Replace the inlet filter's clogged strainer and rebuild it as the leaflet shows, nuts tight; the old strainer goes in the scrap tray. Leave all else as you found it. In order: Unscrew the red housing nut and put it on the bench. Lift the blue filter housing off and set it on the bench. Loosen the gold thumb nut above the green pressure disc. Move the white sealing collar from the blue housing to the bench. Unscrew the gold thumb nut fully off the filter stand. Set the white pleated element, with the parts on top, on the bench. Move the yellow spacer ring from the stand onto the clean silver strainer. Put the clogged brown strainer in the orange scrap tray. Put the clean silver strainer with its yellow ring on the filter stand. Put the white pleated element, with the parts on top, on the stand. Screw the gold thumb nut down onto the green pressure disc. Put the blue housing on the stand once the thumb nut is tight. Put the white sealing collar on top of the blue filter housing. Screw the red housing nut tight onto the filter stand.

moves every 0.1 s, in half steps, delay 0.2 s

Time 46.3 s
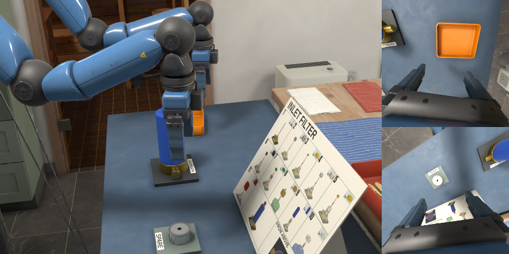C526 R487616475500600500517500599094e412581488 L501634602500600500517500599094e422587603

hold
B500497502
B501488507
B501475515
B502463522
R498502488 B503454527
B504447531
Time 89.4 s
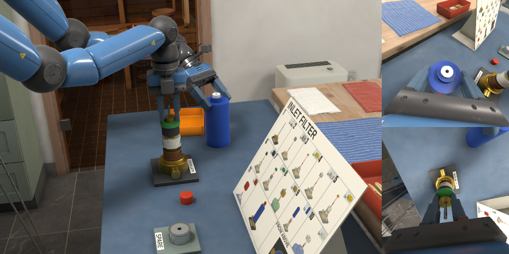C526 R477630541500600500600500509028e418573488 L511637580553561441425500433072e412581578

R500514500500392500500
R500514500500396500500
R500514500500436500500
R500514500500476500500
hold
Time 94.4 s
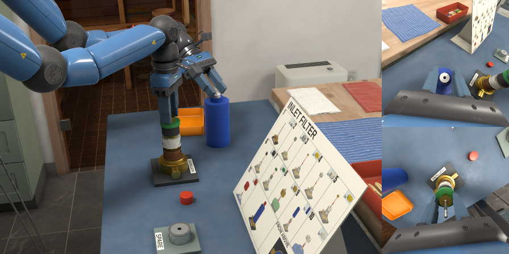C526 R477629541500600500455500411036e418573488 L512628580552562441425500434026e411582577

R500500498500610500500
R500500500500610500500
R500500500500610500500
R500500500500610500500
R498500500500612500500
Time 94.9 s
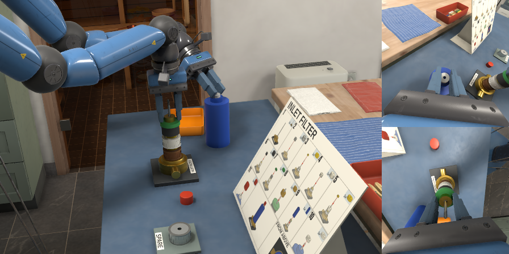C526 R478630541500600500400500494036e418574487 L511628579552562441425500434022e410582577

R498500500500612500500
R500500500500610500500
R500498500500610500500
R500498500500610500500
R500500500500610500500
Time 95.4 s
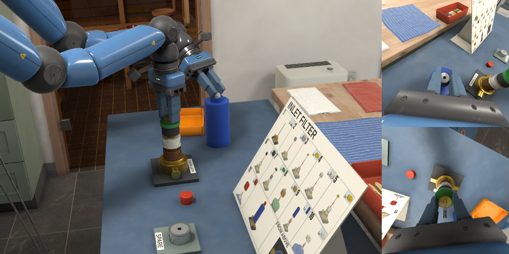C526 R477630541500600500445500583036e418574487 L511628579552562441425500434022e410582577

R500500500500610500500
R500500500500610500500
R500500500500610500500
R500500500500612500500
R500500500500612500500
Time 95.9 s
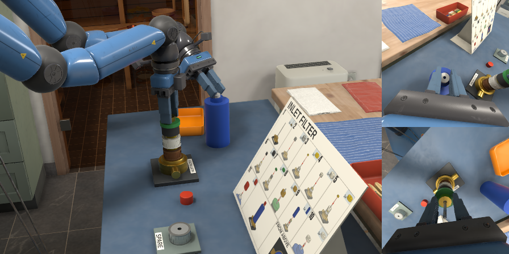C526 R477630541500600500544500590036e418573488 L511628579552562441425500434022e410582577

R500500500500610500500
R500500500500610500500
R500500498500610500500
R498500498500610498500
R498500500500602498484
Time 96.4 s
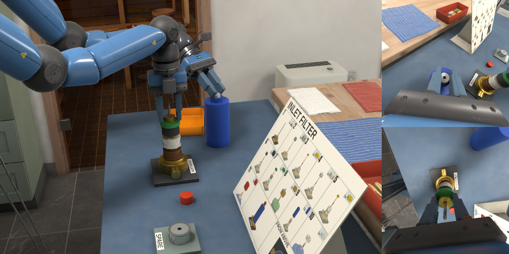C526 R478630541500600500600500506036e418573488 L511628579552562441425500434022e410582577

R500500500500560500500
R500498500500508500500
R500498500500452500500
R500500500500410500500
R500500500500392500500
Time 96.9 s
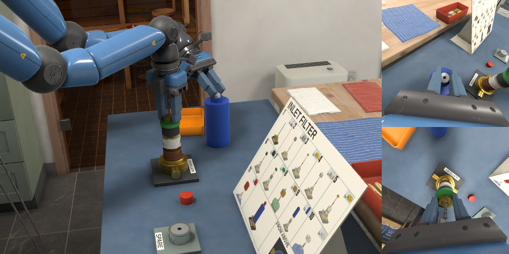C526 R477630541500600500583500444028e418574487 L511628579552562441425500434022e410582577

R500500500500390500492
R500500500500390500500
R500500500500388500500
R500500500500388500500
R500500500500390500500
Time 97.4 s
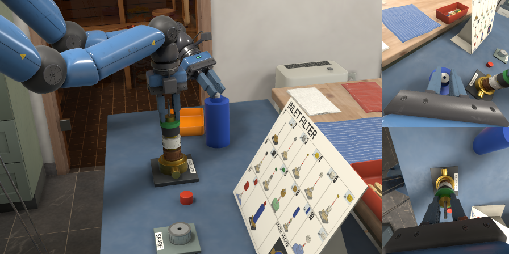C526 R477630541500600500593500536027e418574487 L511628579552562441425500434022e410582577

R500500500500390500500
R500500500500390500500
R500500500500390500500
R500500500500388500500
R500500502500388500500
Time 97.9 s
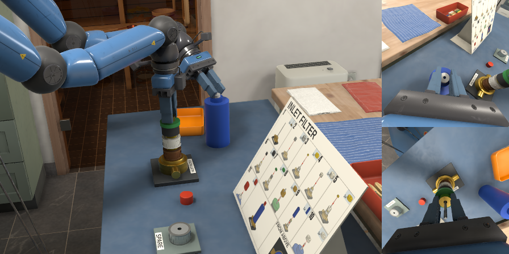C526 R477630541500600500516500599027e418574487 L511628579552562441425500434022e410582577

R500500502500390500500
R500500502500390500500
R500500502500390500500
R500500502500390500500
R500500502500388500500
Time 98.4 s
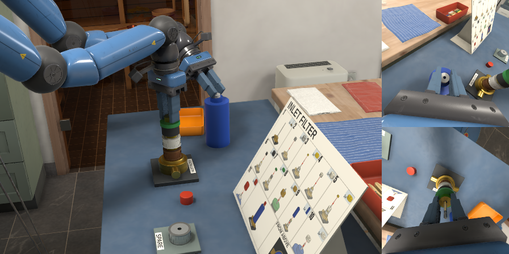C526 R477630541500600500422500563027e418574487 L511628579552562441425500434022e411582577

R500498502500388500500
R500498502500390500500
R500498502500390500500
R500498502500390500500
R500498502500390500500
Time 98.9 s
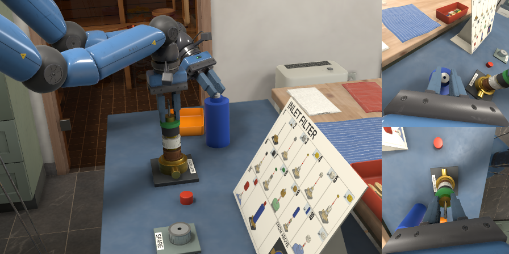C526 R477630541500600500403500474027e418573487 L511628579552562441425500434022e410582577

R500498502500388500500
R500498502500390500500
R500498502500390500500
R500498502500390500500
R500498500500396500500
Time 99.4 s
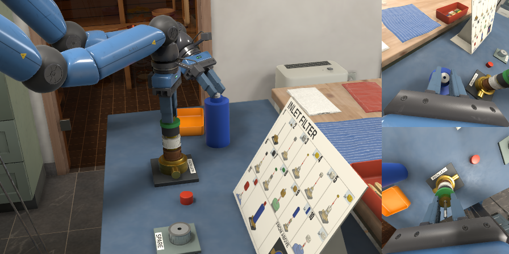C526 R477630541500600500484500401027e418573488 L511628579552562441425500434022e411582577

R500498500500436500500
R500498500500478500500
L500500500
hold
hold
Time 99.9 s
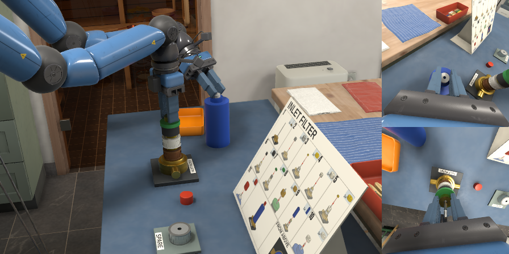C526 R477630541500600500552500414027e418574487 L511628579552562441425500434022e410582577

hold
hold
L500502500
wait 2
R500500500500504500510
R500500500500516500509
R500500500500552500500
R500498500500590500500
R500500500500606500500
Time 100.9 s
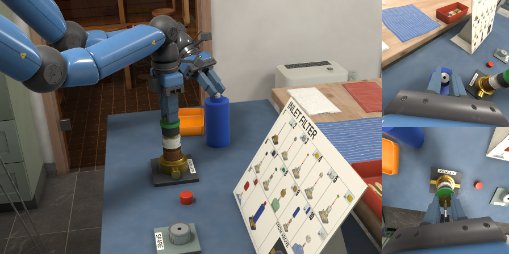C526 R477630541500600500542500409034e418573487 L512628579552562441425500434022e411582577

R500500500500610500500
R500500500500610500500
R500500500500610500500
R500500500500612500500
R500500500500612500500
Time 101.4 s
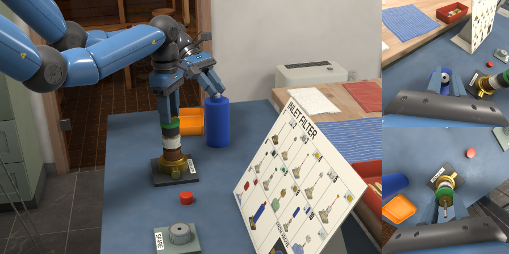C526 R477629541500600500447500415036e418573487 L512628579552562441425500434022e411582577

R500500500500610500500
R500500500500610500500
R500500500500610500500
R500500500500610500500
R500500500500610500500
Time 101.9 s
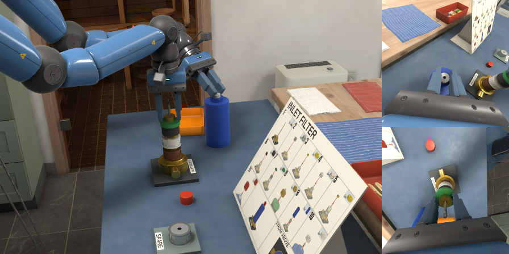C526 R477629541500600500400500504036e418574487 L512628579552562441425500434022e411582577

R500500500500612500500
R500500500500612500500
R500500500500610500500
R500500502500610500500
R500498502500610500500 L500500498
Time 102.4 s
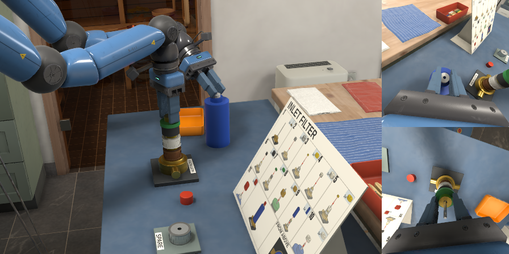C526 R477630541500600500454500589036e418574487 L512628579552562441425500434022e411582577

R500498500500610500500 L496496498
R500500498500610500500 L488490496
R500500498500610500500 L472490493
R500500500500610500500 L456494489
R498498500500610498500 L434500481
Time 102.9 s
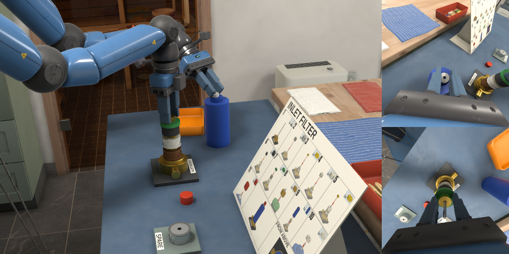C526 R478630541500600500553501584036e418573488 L510627579552562441425500434022e409583576

R498498500500612498500 L415504472
R498500500502612500500 L405508464
R500498500502610500500 L405512456
R500500498500610500500 L409516448
R500500498500602500484 L411520442
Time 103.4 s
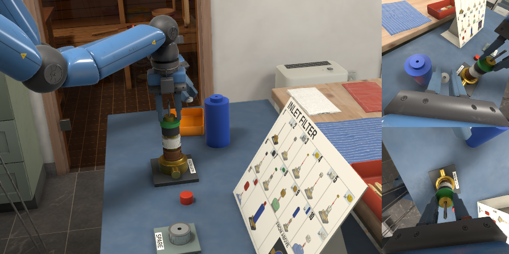C526 R477630541500600500600500496036e418574487 L489628572552562442426500433022e391593568

R500500500500560500500 L417522436
R500498500500506500500 L425526430
R500498500500450500500 L432530425
R498498500500410500500 L438532419
R500498500500394500500 L448534415
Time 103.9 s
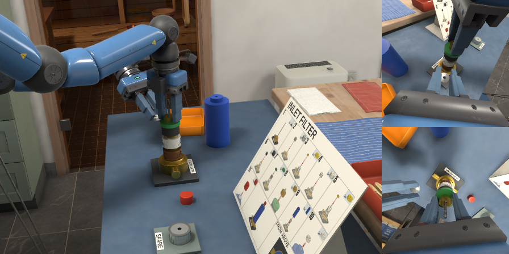C526 R478629541500600500586500449029e418574487 L466635555552562442425500433022e367598554

R500498500500390500500 L458536411498502498500
R500498500500390500492 L468538407
R500498500500390500500 L478540406
R500498500500390500500 L490542404
R500498500500390500500 L498544404
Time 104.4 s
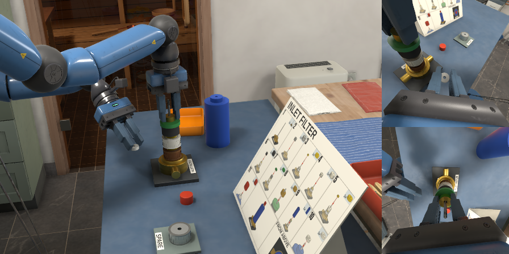C526 R477629541500600500589500545027e418573488 L454645530552562441425500434022e347597549

R500498500500388500500 L508544404500502500500
R500496500500388500500 L518544404
R502496500500390500500 L526544409
R502496500500390500500 L530542417
R502496502500390500500 L527538435
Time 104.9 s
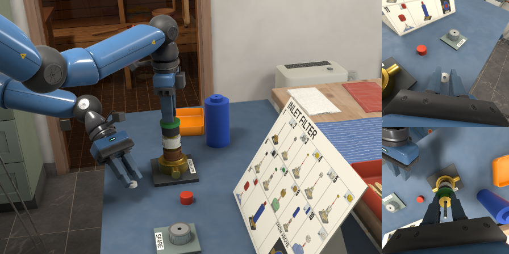C526 R477629541500600500505500600027e418574487 L456657504552562440424501435022e349597556

R502496502500388500500 L521534456
R500496502500390500500 L512524478
R500494502500390500500 L504516494500500502518
R500494502500390500500
R500494502500388500500 L500502502
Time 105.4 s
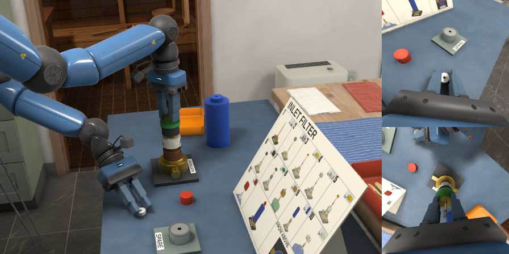C526 R477629541500600500416500555027e418574487 L461666491552562440424500435022e362598554

R500494502500388500500
R500494502500390500500
R500494502500390500500
R500492502500390500500 L498498502
R500492502500388500500 L492486508
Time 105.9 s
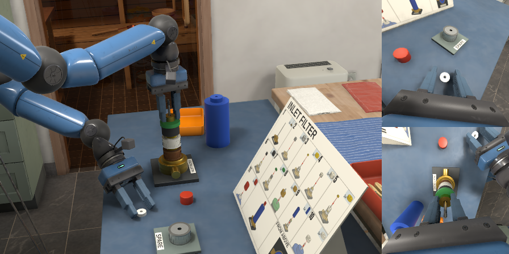C526 R477629541500600500411500455027e418574487 L461667491551562440424500435040e363598554

R498492502500390500500 L484472520
R498492502500390500500 L479458542
R498498500500390500500 L477450562
R498500500500390500500 L482446576
R500500500500396500500 L488448584
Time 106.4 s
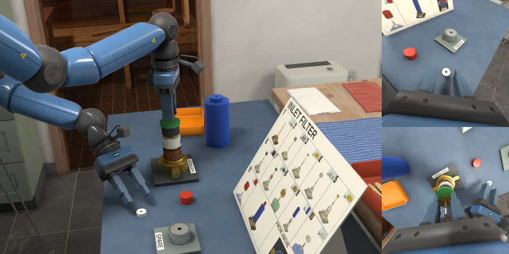C526 R478628541500600500494500400027e418573487 L457660498551562440424500435040e357598556

R500500500500436500500 L494452590
R500500500500478500500 L496454592
L498454594500498498500
L498458594
L500460594500496500500
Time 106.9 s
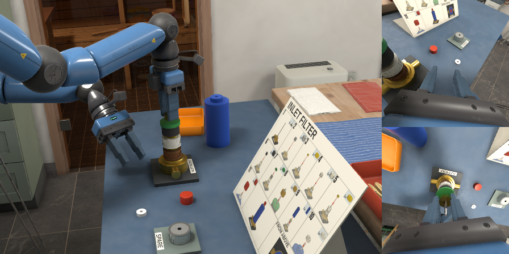C526 R478628541500600500552500415027e418574487 L455646522551562440424500435040e346596553

L502460596
L502462596
L504464598502498500500
L502466592
L500468584500498500500
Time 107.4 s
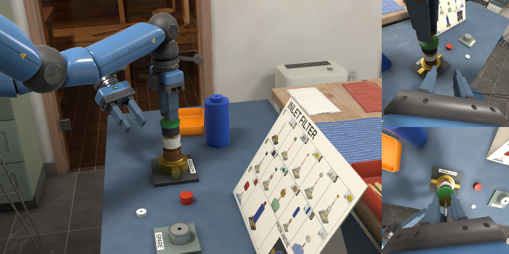C526 R478628541500600500552500414027e418574487 L454635548553561441426500433040e351597547

L501474564
L501484542
L502492520
hold
hold
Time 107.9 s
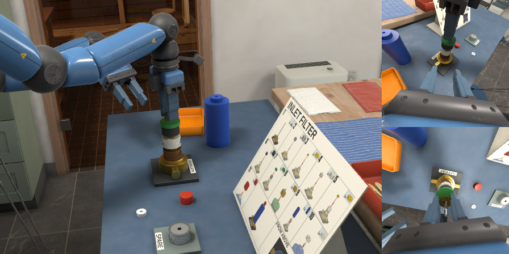C526 R478628541500600500552500414027e418574487 L454629566554561442427500432040e360598549

hold
R498482500 L510508488
R498464500 L523520474500500500526
R500446500 L539532457
R500434498 L549540447
R502434496 L547540449
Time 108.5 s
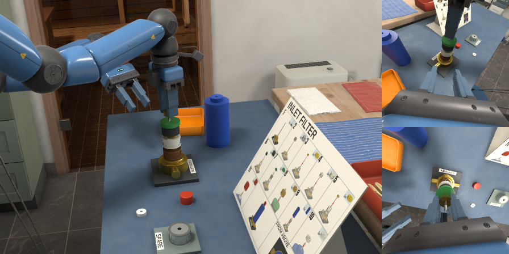C526 R477624541500600500552500414027e418574487 L457631563554561442427500432040e361598550

R510444492500502502500 L541532457
R529454475500508500500 L529522471
R549466453500512500500 L516514482
R561478433500516500500 L510506488
R568486421500520500500 L508504492
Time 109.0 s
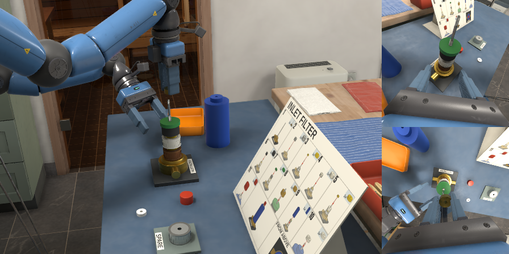C526 R480609539500600500549500413027e422571488 L468640551553562442427500432066e364598553

R566494413498522500500 L504502496
R562496409498522500500
R554496407500522500500
R548496403500522500500
R542500401500520500500
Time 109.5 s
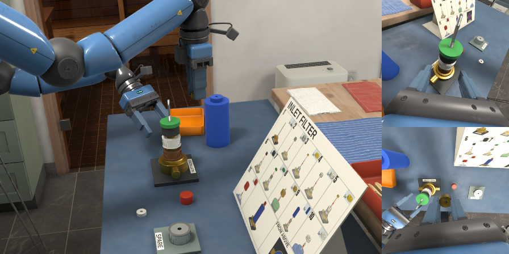C526 R498605517500600500533500405027e431568479 L470641549554562442427500432066e365598553

R538502399500520498500
R532504397498522498500
R528506395498522500500
R524510394500522500500
R520512394500522500500
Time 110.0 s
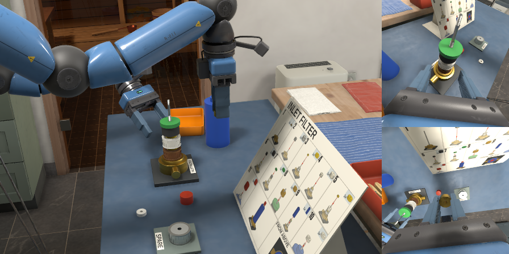C526 R509606489500600500513500401027e436569466 L470641549554561442427500432066e365598553

R514514394500520500500
R512516394500520500500
R508518398498520500500
R506518408498518500500
R503514432500514500500
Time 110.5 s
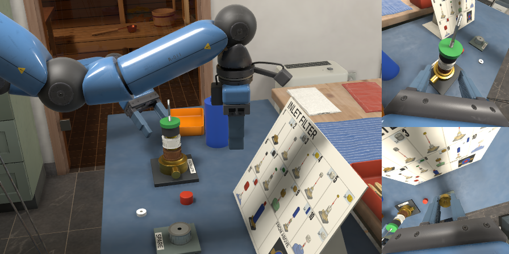C526 R515610460500600501492501400027e438570452 L470641549554561442427500432066e365598553

R501508456500510500500
R500504478
hold
hold
hold
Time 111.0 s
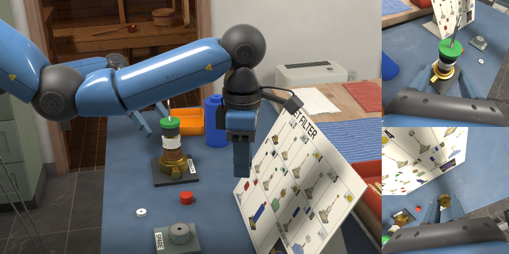C526 R516613444500600500481500402027e437571445 L470641549554562442427500432066e365598553

L508504490
L518508478
L525512473
L527514471
L525510475
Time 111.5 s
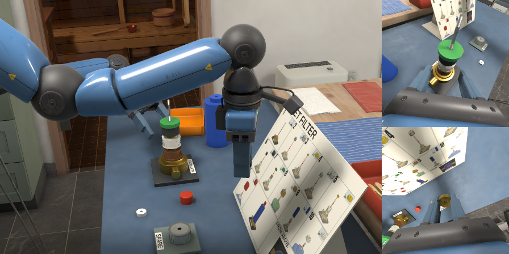C526 R516613444500600500481500402027e438570445 L472642547554561442427500432066e366598553

L518506482
L508504490
hold
hold
L498498500500500500473
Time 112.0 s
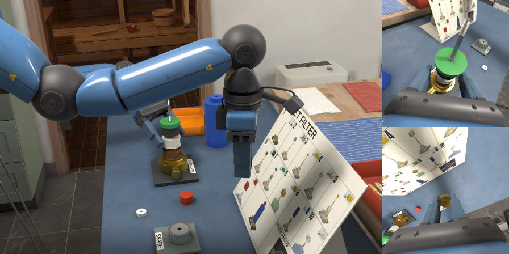C526 R516613444500600500481500402027e438570445 L478645541554562442427500432066e370598554

hold
L500500500
hold
hold
hold
hold
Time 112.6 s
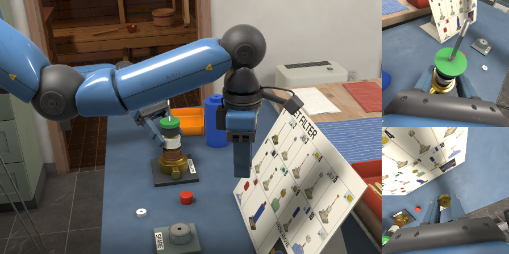C526 R516613444500600500481500402027e438570445 L478645541554562442427500432047e370598554

hold
L500500500500500500494
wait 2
L500486500
L500472500
L500460500
L500452500
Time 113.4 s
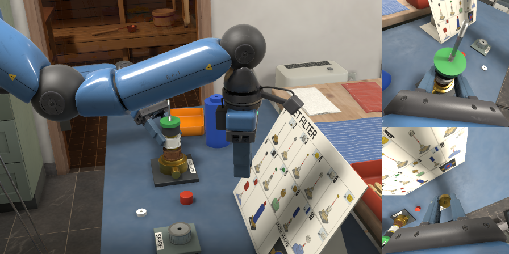C526 R516613444500600500481500402027e438570445 L478644541554562442427500432045e369598554

L500450500
L500448500
L500448500
L500450500
L500450500
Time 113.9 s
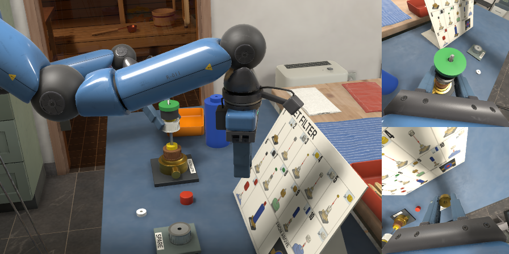C526 R516613444500600500481500402027e438570445 L478632541554562442427500432045e369598554

L500448500
L500448500
L500450500
L498452500
L496458504
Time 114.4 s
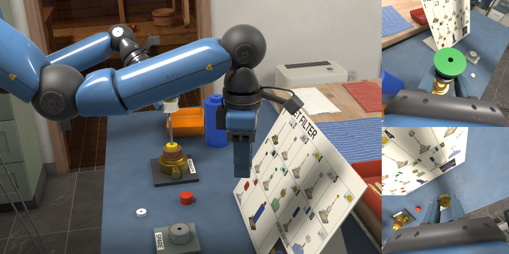C526 R516613444500600500481500402027e438570445 L478618541554562442427500432045e371598555

L490472520500502500500
L481488536500504500500
L473508547500504500500
L469526553500504500500
L471532547
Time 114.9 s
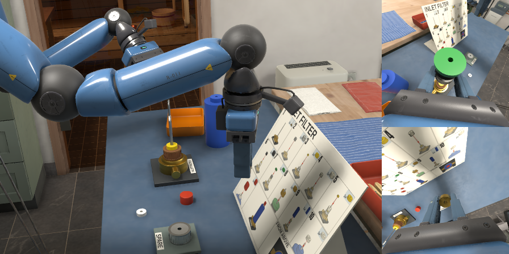C526 R516613444500600500481500402027e438570445 L475609545553562442426500433045e372598556

L475534537500502500500
L479534532
L481532532
L481532530
L479534530
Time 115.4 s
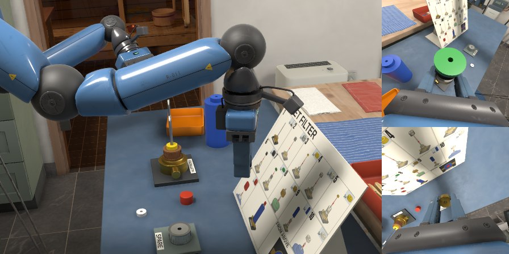C526 R516613444500600500481500402027e438570445 L468617557552561440424500435045e369598555

L479536530500502500500
L481536530
L481536528
L481540528
L479548534
